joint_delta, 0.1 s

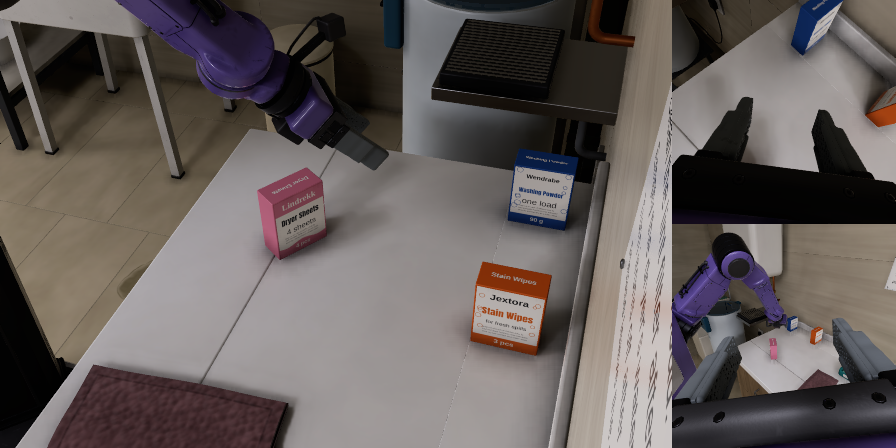R joints 145 64 57 110 30 -60 110, 426 -92 519, -3 100 -7, 98 4 19, 94. L joints 138 -3 -42 119 99 8 132, 389 605 160, 10 69 -72, 99 -15 0, 62. Torso joints 804. Camera 1109 253 734, -69 29 -66, 43 90 -5

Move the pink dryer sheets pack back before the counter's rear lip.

R499502499498500497501500 L590514616544592697389500
